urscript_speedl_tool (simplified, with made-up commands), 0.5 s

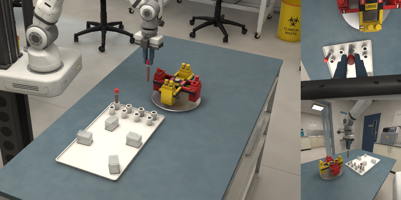R 16 851 1681, 0 100 -1, 88 0 -47, 16. Base. Camera 1093, 2 53 85, 100 -3 0

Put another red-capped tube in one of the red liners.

speedl(in_tool([0.230, -0.021, -0.049, 0.00, 0.00, 0.00]), a=5)
rq_move(227)
set_base([0.000, 0.000, 0.000])
